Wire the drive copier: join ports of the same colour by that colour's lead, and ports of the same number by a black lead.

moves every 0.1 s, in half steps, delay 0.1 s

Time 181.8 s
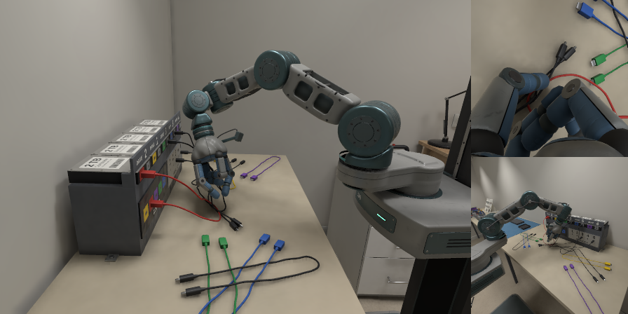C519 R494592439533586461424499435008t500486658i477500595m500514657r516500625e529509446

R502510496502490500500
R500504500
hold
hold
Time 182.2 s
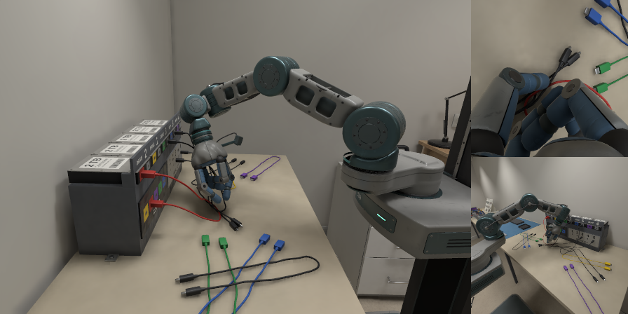C519 R495593438534587464427500431008t500486658i477500595m500514657r516500625e529511444

R510508481500490500500
R521516462500482500500
R526524454500482502500e516538455
R523528464502484502500
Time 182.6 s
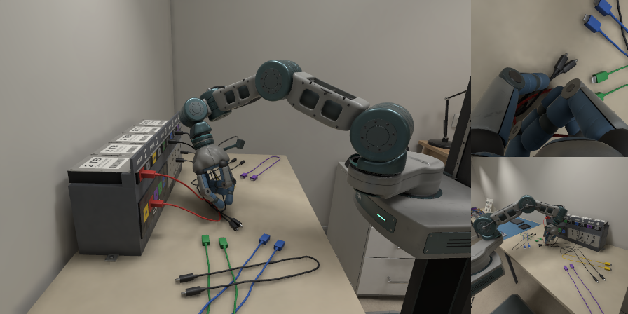C519 R498596432537587467434499425008t500486658i477500595m500514657r516500625e531515437

R516532479
R511530487500496498500
R506518495
hold
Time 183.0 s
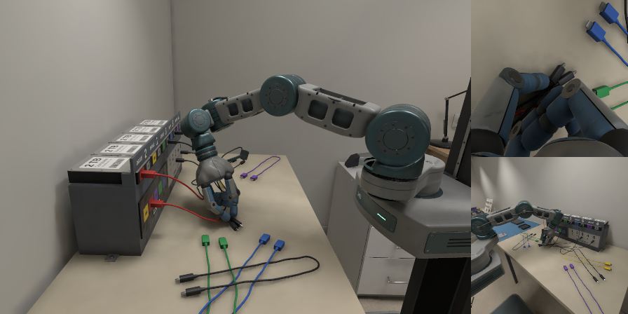C519 R501602429539587469438500422008t500486658i477500595m500514657r516500625e533521434

hold
hold
Rt500511496m500488494
Rt500520490m500480488
Rm500481488
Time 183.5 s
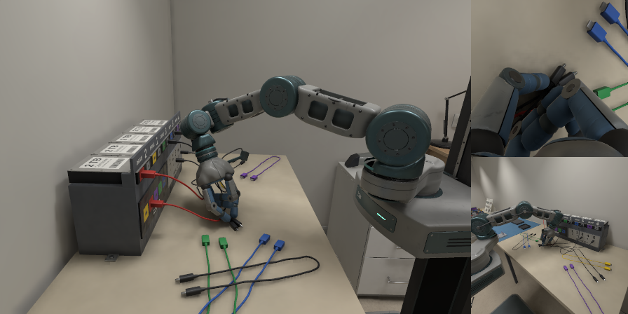C519 R501602429539587469438500422000t500492656i477500595m500509655r516500625e533521433

Rm500485489
hold
Rm500484488
Rt500511493m500483488
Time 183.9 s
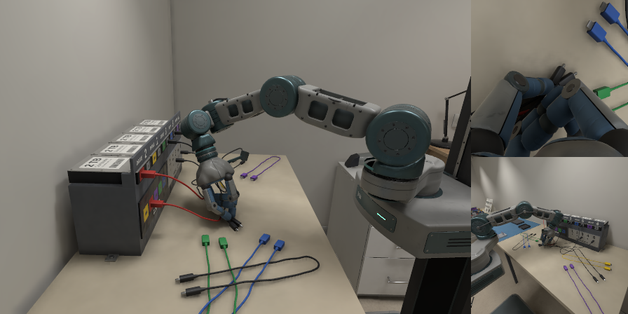C519 R501602429539587469438500422000t500495655i477500595m500509654r516500625e533521433

hold
Rm500483488
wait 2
R500476502m500490494
R499454506
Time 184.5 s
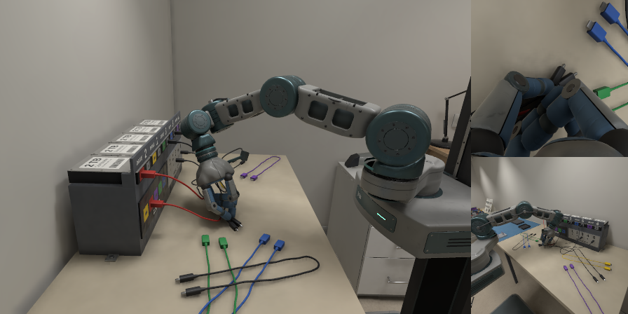C519 R501601429539587469438500422000t500495655i477500595m500509654r516500625e533520434

R501448510m500490494
R501458510m500490494
R501476506
Rm500490494
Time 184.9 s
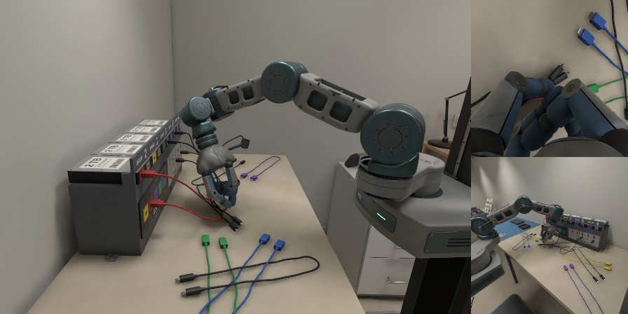C519 R501591431539587469438500422000t500496654i477500595m500510654r516500625e533511435

R500500500
Rm500490494
R502502498500502500500m500482487
R509514487500508500500
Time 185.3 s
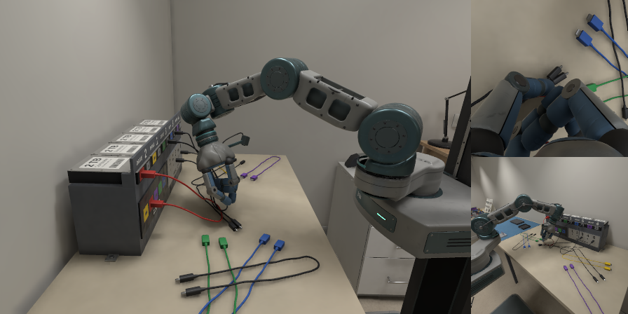C519 R501591430539587469437500422000t500496654i477500595m500510654r516500625e533511435

R518528475500516500500
R523536472500518500500
R522538474500518500500
R514534483
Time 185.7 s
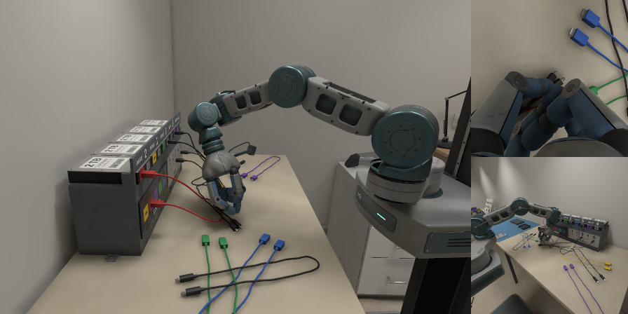C519 R505598425535587464428500430000t500496654i477500595m500509653r516500625e539517431

R505526492
R500516498
R502506500m500481487
R510506497500490500500m500482489
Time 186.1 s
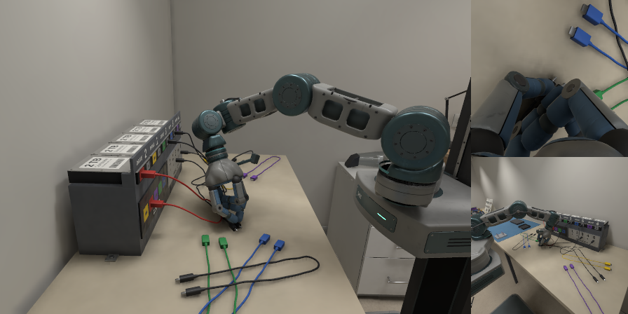C519 R506601424534587464427499431000t500496654i477500595m500509652r516500625e540520430

R519506492500478500500m500483489
R525506486502470498500
R529506484502466498500
R531506485500464498500
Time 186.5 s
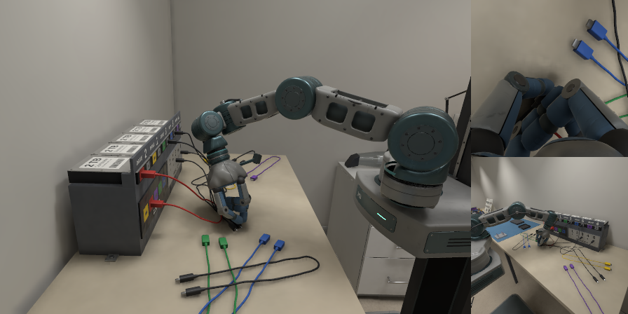C519 R511601422540587471442500419000t500496654i477500595m500509653r516500625e542522426

R529504486500464500500
R521500490500472500500
R515500491500480500500
hold
